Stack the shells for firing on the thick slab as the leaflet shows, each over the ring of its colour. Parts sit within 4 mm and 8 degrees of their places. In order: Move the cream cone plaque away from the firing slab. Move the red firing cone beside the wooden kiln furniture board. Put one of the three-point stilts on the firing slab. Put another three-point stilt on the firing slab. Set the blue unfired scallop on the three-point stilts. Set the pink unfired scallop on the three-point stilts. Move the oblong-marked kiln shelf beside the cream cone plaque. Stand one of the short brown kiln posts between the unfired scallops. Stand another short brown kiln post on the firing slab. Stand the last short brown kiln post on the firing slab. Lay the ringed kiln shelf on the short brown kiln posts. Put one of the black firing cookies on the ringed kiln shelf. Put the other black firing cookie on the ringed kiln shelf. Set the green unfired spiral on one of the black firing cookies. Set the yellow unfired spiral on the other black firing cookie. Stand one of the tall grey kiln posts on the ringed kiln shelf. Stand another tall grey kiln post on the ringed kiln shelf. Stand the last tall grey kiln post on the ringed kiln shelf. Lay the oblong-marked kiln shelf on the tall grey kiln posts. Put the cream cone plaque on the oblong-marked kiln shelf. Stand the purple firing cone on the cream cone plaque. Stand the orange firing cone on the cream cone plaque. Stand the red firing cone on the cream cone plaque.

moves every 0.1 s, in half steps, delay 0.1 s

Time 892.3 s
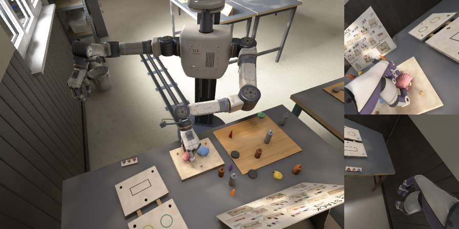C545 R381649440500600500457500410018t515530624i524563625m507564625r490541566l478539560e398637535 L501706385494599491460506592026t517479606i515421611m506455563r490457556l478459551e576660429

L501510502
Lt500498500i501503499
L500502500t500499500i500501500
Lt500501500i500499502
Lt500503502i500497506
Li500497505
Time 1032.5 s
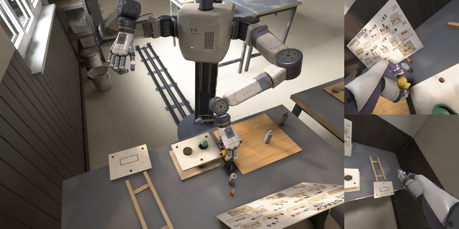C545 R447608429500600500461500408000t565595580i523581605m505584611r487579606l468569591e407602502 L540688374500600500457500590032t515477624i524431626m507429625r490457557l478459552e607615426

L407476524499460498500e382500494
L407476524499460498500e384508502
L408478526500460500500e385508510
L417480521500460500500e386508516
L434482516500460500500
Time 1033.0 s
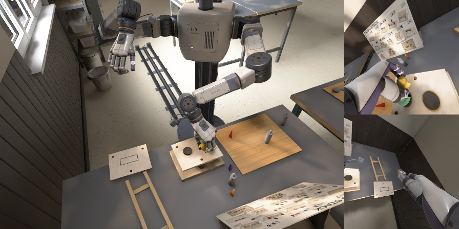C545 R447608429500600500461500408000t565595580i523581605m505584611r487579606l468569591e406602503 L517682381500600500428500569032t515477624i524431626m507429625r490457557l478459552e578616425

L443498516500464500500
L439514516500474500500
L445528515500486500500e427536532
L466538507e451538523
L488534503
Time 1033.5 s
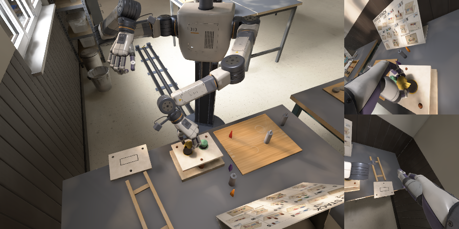C545 R447608429500600500461500408000t565595580i523581605m505584611r487579606l468569591e406601503 L502684385500600501414500551032t515477624i524431626m507429625r490457557l478459552e554620432

L498518501
L502504499498500501500
hold
hold
L499502498500502500500
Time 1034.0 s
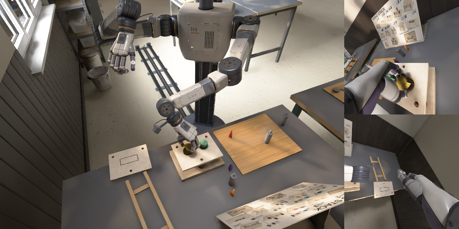C545 R448608429500600500461500408000t565595580i523581605m505584611r487579606l468569591e406601503 L501688385500600500414500551032t515477624i524431626m507429625r490457557l478459552e552624434

L499504498498504501500
L501504497496506502500
L501506497496506500500
L501510497497504499500
L498514501
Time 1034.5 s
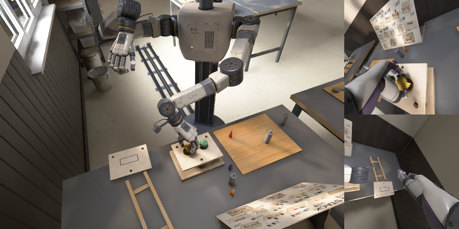C545 R448608429500600500461500408000t565595580i523581605m505584611r487579606l468569591e406601503 L502689384500600498416501554032t515477624i524431626m507429625r490457557l478459552e554624433

L500510500
L500504500t501495499m500503499
Lt500498500i500501500m500501500
Lt500501500i500499500m500499500
Lt500503500i500496500m500497500
Lt500505500i500494500m500495500
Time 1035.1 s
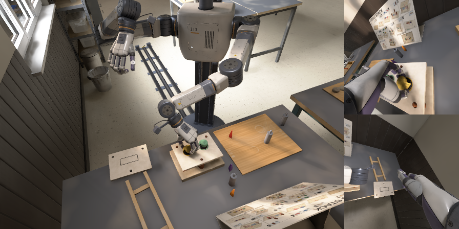C545 R448608429500600500461500408000t565595580i523581605m505584611r487579606l468569591e406601503 L501691384500600498416501554034t515478624i524430626m507428625r490457557l478459552e553625434

Lt500509500i500490500m500492500r500500503l500501502
Lt500506500i500493500r500500504l501502503
Lt500503500m500497500r500501503l500501505
Lr500501502l500501504
Lr500502504l500500504
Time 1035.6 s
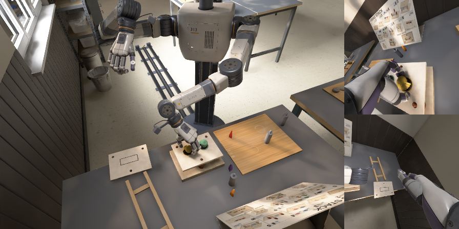C545 R448608429500600500461500408000t565595580i523581605m505584611r487579606l468569591e406601503 L501691384500600498416501554050t515486624i524421626m507420625r490458561l478461556e553625434

Ll500500502
Ll501500502
Lr500500502
Lr500500502
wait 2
L500482500
L502460499
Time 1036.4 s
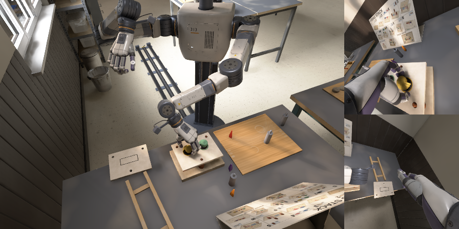C545 R447608429500600500461500408000t565595580i523581605m505584611r487579606l468569591e406601503 L501691384500600498416501554050t515486624i524420626m507421625r490460566l479461560e553625434

L510432493
L522420485500502500500t500495500i500505500m499505500
L545430470501516502500
L567458455503530501500i500505500m500505500e588462467
L585490442502538499500m500501500e601476470
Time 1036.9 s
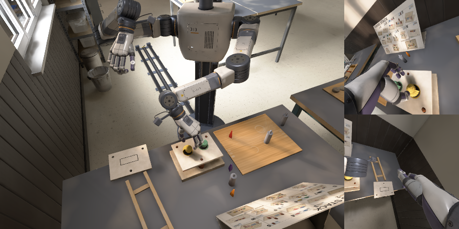C545 R447608429500600500461500408000t565595580i523581605m505584611r487579606l468569591e406601503 L506676381499600498418501558044t515483624i524424626m506424625r490460566l479461560e561617429

L591512439502538499500t500493499i499504499m500503499r500500497l500500498e602490478
L593526438502538499500t500499500i500502500m500501500r499500500l500500499e604498486
L591528439502538499500t500495499i500504499m500504499r500500499l500500498
L591528439500540500500t500502501i500499501m500499501r500500502l500500501
L590530442500542500500i500499500m500499500
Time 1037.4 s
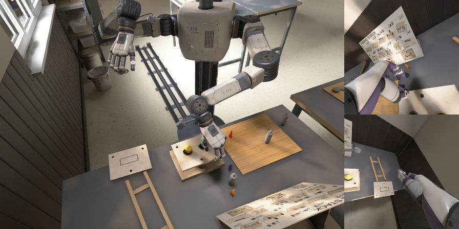C545 R447608429500600500461500408000t565595580i523581605m505584611r487579606l468569591e406601503 L528678366500600500442500581035t515478624i524428625m506428625r490460565l479461559e586614424

L583534445500538500500r500500501
L571536453500530500500i500499500
L548538466500516500500
L526532481
L510522493500500500500e503504501
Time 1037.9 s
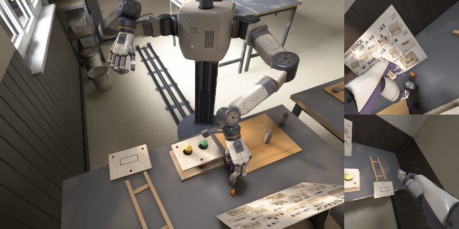C545 R448608429500600500461500408000t565595580i523581605m505584611r487579606l468569591e406601503 L547686353500600500466500594038t515480625i524427626m506427625r490460566l478461560e603618426

hold
hold
hold
hold
L500514500
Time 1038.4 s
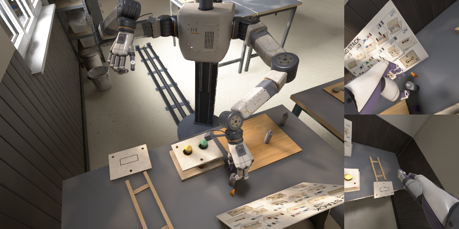C545 R447608429500600500461500408000t565595580i523581605m505584611r487579606l468569591e407602503 L548689352500600500467500594038t515480625i524427626m506427625r490460566l478461560e604619426

L500530500
L500544500
L500546500
L501542502
L500534500
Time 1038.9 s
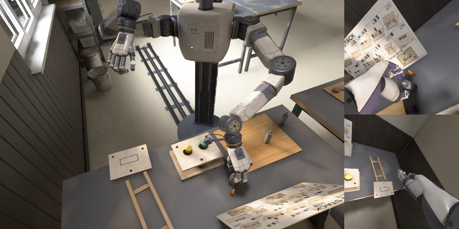C545 R447608429500600500461500408000t565595580i523581605m505584611r487579606l468569591e407602503 L548696352500600500466500594038t515480625i524427626m506427625r490460566l478461560e602623426

L500520500
hold
L500500500
Lt500493500i500507500m500505500
Lt500487500i500513500m500511500
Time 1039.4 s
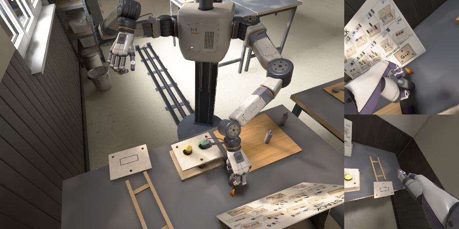C545 R447608429500600500461500408000t565595580i523581605m505584611r487579606l468569591e407602503 L548701352500600500466500594038t515480625i524427626m506427625r490460566l478461560e601625426

Lm500511500
Lt500496499i500503499m500501500
Lt501492497i499503498m500501498r500500498l501500498
Lt502484494i498507497m500505497r500500497
Lt502481494i498510497m500508497l501500497
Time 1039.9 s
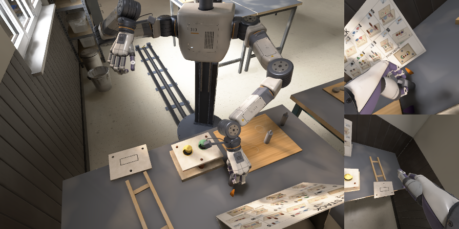C545 R447608429500600500461500408000t565595580i523581605m505584611r487579606l468569591e407602503 L548701352500600500466500594020t515470624i524435625m506434625r490460565l479461559e601625426

Lt502484495r500500497l501500497
Lt502484495i499511497m499508497r500500497
Ll501500498
Lt502483495r500500497l500500498
hold
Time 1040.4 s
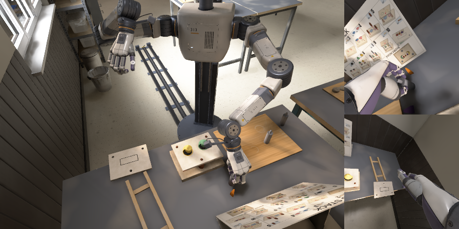C545 R447608429500600500461500408000t565595580i523581605m505584611r487579606l468569591e407602503 L548701352500600500466500594018t515469624i524436625m506435624r490460561l479461555e601626426

Lr500499497l500500498
hold
L500498500
Lr500499498l500499499
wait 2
L500480500r499499499l500499499
L496458502e508472498
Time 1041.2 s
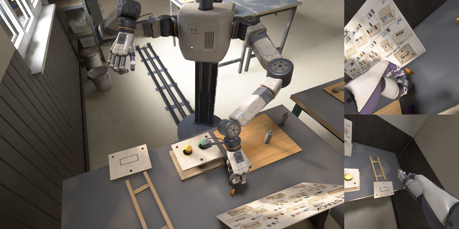C545 R447608429500600500461500408000t565595580i523581605m505584611r487579606l468569591e407602503 L548701352500600500467500594018t515469624i524436625m506435624r490459557l479460552e601625426

L483432510e507460497
L468418522e503456496
L447418534e486460493
L430430544e473464495
L417444553e459474493
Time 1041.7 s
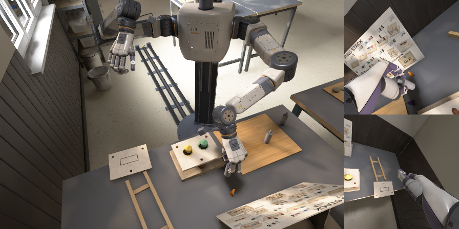C545 R448608429500600500461500408000t565595580i523581605m505584611r487579606l468569591e407601503 L540683357500600500466500594018t515469624i524436625m505435624r490458556l478459551e602617425

L411454555e449478495
L413466555e445484495
L417470548
L441496539
L462508522
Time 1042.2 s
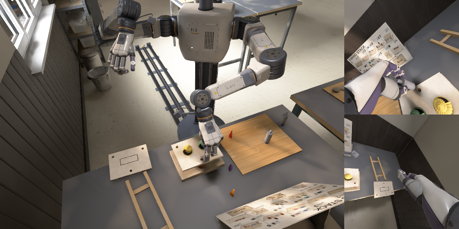C545 R447608429500600500461500408000t565595580i523581605m505584611r487579606l468569591e407602503 L519674371500600500466500594018t515469624i524436625m505435624r490458556l478459551e589612424

L485514510
hold
hold
L500500500
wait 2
L500508500
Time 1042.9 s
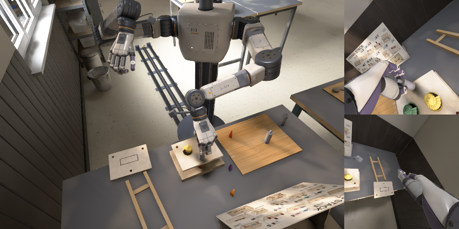C545 R447608429500600500461500408000t565595580i523581605m505584611r487579606l468569591e407602502 L516676373500600500466500594018t515469624i524436625m505435624r490458556l478459551e585613424

L499518503497500499500
L499524503
L498522501
hold
L500506500t501487496i498508497m501505498r500499500l500499500
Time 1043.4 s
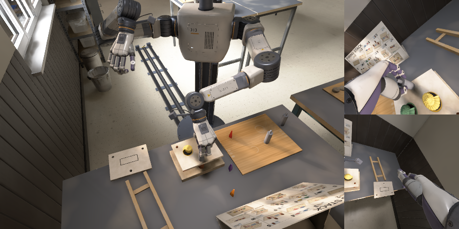C545 R447608429500600500461500408000t565595580i523581605m505584611r487579606l468569591e407602502 L516680373500600499466501594018t515469624i524436625m505435624r490458556l478459551e585615424

Lt500496499i499503499m500502499l500499500
Lt500501500i500499500m500499500r500501500l500501500
L500502500t500503500i500497500m499497500r500501500l500501500
Lt500505500i500495500m500495500
Lt500508500i500493500m500492500r500500503l501502502
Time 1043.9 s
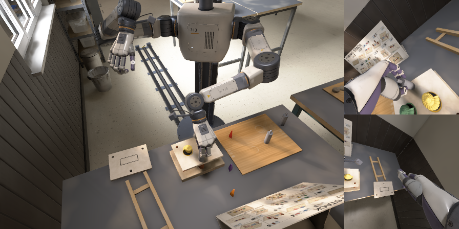C545 R448608429500600500461500408000t565595580i523581605m505584611r487579606l468569591e407602502 L516680373500600499466501594022t515471624i524434625m506434624r490459556l478459551e585615424

Li500495500m501496501r500501504l501501505
Li500498500r500501508
Ll501500503
Ll500500502
Lr500500502l500500502
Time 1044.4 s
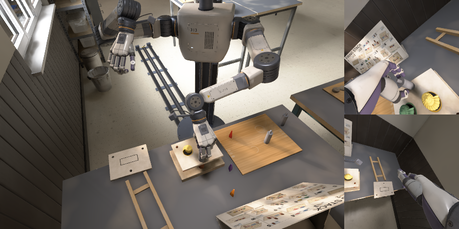C545 R447608429500600500461500408000t565595580i523581605m505584611r487579606l468569591e407602502 L516680373500600499466501594035t514478624i524428625m506428625r490460563l478461556e585616424

Lr500500502l500500502
hold
Ll501500502
L502490499t501501500i500499500m500498500
L503470501
L515450508e523466498
L536436520i500499500
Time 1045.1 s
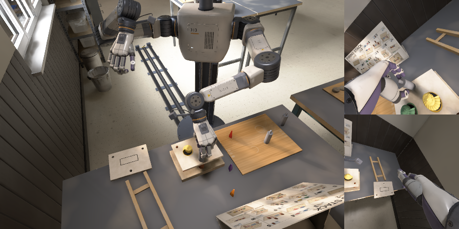C545 R447608429500600500461500408000t565595580i523581605m505584611r487579606l468569591e407602502 L516678373500600499466501594037t515479624i524428625m506427625r490460566l479461560e585614424

L564446532500508500500
L585470544500524500500
L596496549503532501500
L602508551503532501500e630494531
L601514554502528499500
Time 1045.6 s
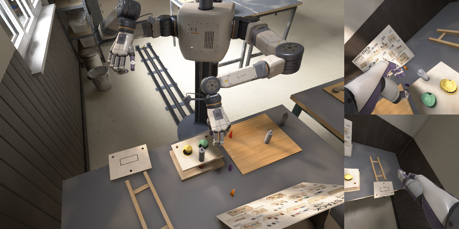C545 R447608429500600500461500408000t565595580i523581605m505584611r487579606l468569591e406602503 L532668381500600499479501598038t515479624i524427625m506426625r490460566l479461560e608608426

L601516554500526500500
L599516555500526500500
L603518553502526499500
L603518553502526499500e610504583
L603516553502526499500
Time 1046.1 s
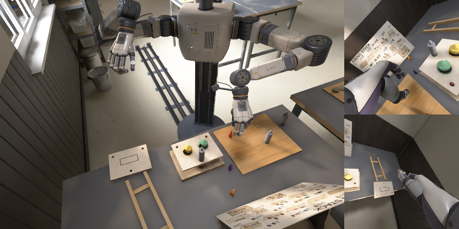C545 R447608429500600500461500408000t565595580i523581605m505584611r487579606l468569591e406602503 L558672395500600499503501600038t515479624i524427625m506426625r490460566l479461560e639609440

L601514554500526500500
L601516554501524502500
L603516553503524501500
L603516553502526499500
L600516552500526500500
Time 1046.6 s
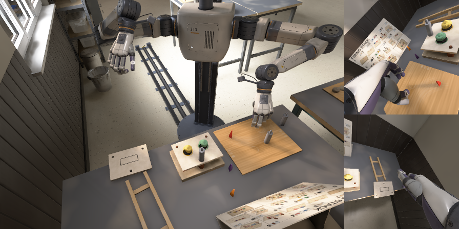C545 R447608429500600500461500408000t565595580i523581605m505584611r487579606l468569591e406601503 L584676408500600500525501597038t515479624i524427625m506426625r490460566l479461560e664611468

L600516552500526500500
L603516553500526500500e530508643
L603516553500526500500e517506634
L603516553502528499500
L600516552502530499500
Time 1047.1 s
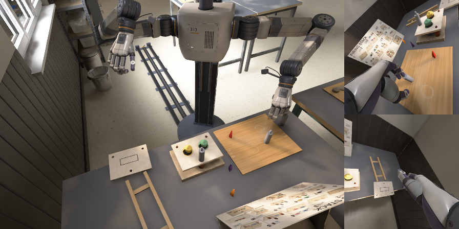C545 R447608429500600500461500408000t565595580i523581605m505584611r487579606l468569591e406601503 L609680421499600499546501589038t515479624i524427625m506426625r490460566l479461560e675613503

L596520549500530500500
L590524546500526500500e491502570
L573530538500518500500
L545532525
L524528513
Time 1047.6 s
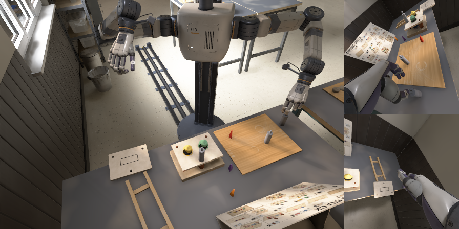C545 R447608429500600500461500408000t565595580i523581605m505584611r487579606l468569591e406602503 L632685433499600500563501577038t515479624i524427625m506426625r490460566l479461560e674612524

L507516506501502497500
L500504500
hold
hold
L500514500
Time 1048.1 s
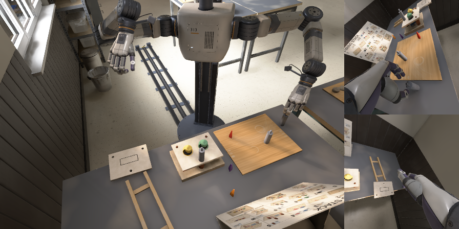C545 R447608429500600500461500408000t565595580i523581605m505584611r487579606l468569591e407602503 L635689435500600500565500576038t515479624i524427625m506426625r490460566l479461560e673613525

L500530500
L500542500
L500546500
L500544500
L500536500
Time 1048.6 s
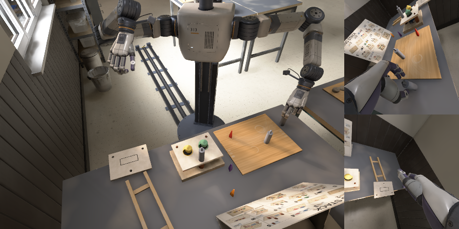C545 R447608429500600500461500408000t565595580i523581605m505584611r487579606l468569591e407602503 L635696435500600500565500576038t515479624i524427625m506426625r490460566l479461560e674613522

L500520500e500510496
Le500506500
L500500500
Lt500495500i500505500m500506500
Lt500489500i500512500m500512500
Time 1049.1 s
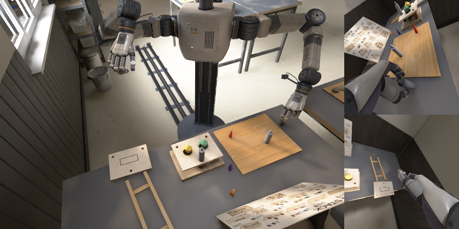C545 R447608429500600500461500408000t565595580i523581605m505584611r487579606l468569591e406602503 L636701435500600500565500576038t515479624i524427625m506426625r490460566l479461560e674614520

Lm500512500
Lt500499500i500502500m500501500
Lt500496499i499501499m500502499r500500499l500500499
Lt501487496i499504498m500505497r500500497l500500497
Lt502481494i498509497m499509496
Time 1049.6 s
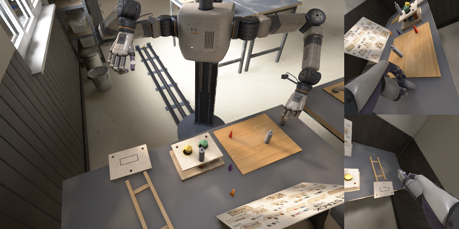C545 R447608429500600500461500408000t565595580i523581605m505584611r487579606l468569591e407602503 L635701435500600500565500576023t515473624i524435625m506434625r490460566l479461560e674614520

Lt501483495r500500497
Li499510497m499509496r500500497l501499498
Lm500509497l501499498
Lt501484495r500500497l501499498
Lr500500497l500500498
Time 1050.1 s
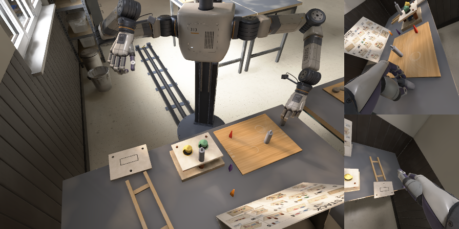C545 R447608429500600500461500408000t565595580i523581605m505584611r487579606l468569591e407602503 L635701435500600500565500576019t515470623i524436625m506436624r490460562l479460556e674614520

L497490499
L495472498r500499497l500500498
L480454494
L454444486
L436450482500492500500r500499498l500499498e501492484
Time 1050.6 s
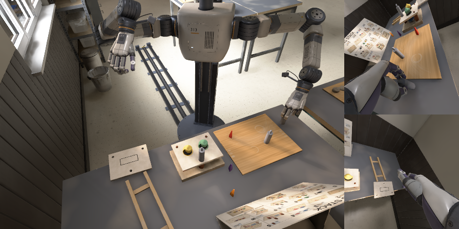C545 R448608429500600500461500408000t565595580i523581605m505584611r487579606l468569591e407602503 L634696434500600500565500576018t515470624i524436625m506436625r490459558l479460553e674613521

L432464482500478500500e503496479
L429476481500468500500e501504464
Re501502497 L411480476501466502500r499498499e505514440
L398480471501468502500e499524414
L392478467498468501500
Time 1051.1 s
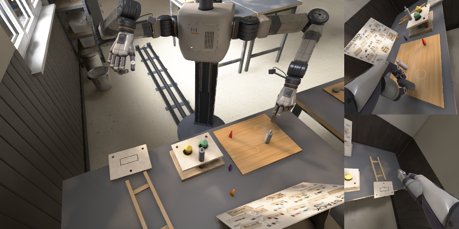C545 R448608429500600500461500408000t565595580i523581605m505584611r487579606l468569591e407602502 L616687430500600501550499586018t515470624i524436625m506436625r490458556l478459551e675613513

L394480468498468501500
L392478467498468501500
L392478469500470500500
L392478469500470500500
L392480469500470500500
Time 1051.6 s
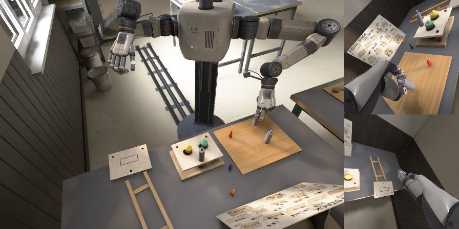C545 R448608429499600500461500408000t565595580i523581605m505584611r487579606l468569591e407602502 L589682422500600500526500597018t515470624i524436625m506436625r490457556l478459551e669612479

L392480469500470500500
L391480470500470500500
L391480472500470500500e375482382
L391480472500470500500e371480400
L391478470500470500500e368484417
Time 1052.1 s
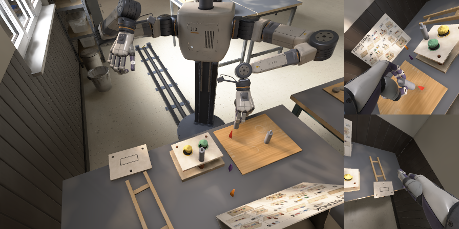C545 R448608429499600500461500408000t565595580i523581605m505584611r487579606l468569591e407602502 L562677414500600500500500600018t515470624i524436625m506436625r490457556l478459551e642607442

L395480470500470500500e372492435
L403482473498468501500e377494450
L414488477498470501500
L419494479500476500500
L434504482500484500500
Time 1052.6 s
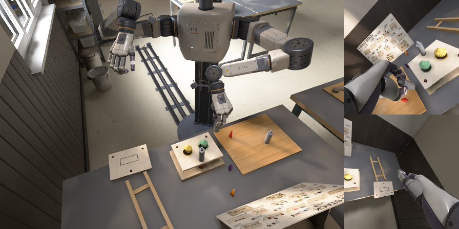C545 R447608429500600500461500408000t565595580i523581605m505584611r487579606l468569591e407602502 L536673407500600500473500596018t515470624i524436625m506436625r490457556l478459551e610605427

L452516487
L474518492
hold
L499502498
hold
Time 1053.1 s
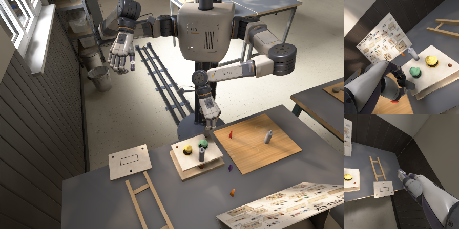C545 R447608429500600500461500408000t565595580i523581605m505584611r487579606l468569591e407602502 L525675405500600500466500594018t515470624i524436625m506436625r490457556l478459551e598608425

hold
L500510500
L500518500
L501524502
L500520500
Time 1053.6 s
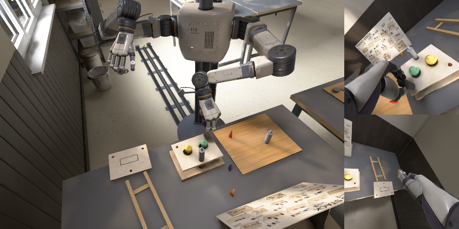C545 R447608429500600500461500408000t565595580i523581605m505584611r487579606l468569591e407602502 L525678404500600500466500594018t515470624i524436625m506436625r490457556l478459551e598609425

L500514500
Lt501487496i498507498m500506497
Lt500496499i499502499m500502499
Lt500501500i500499500m500499500
Lt500503500i501497500m500497500
Lt500505500i501495500m500495500
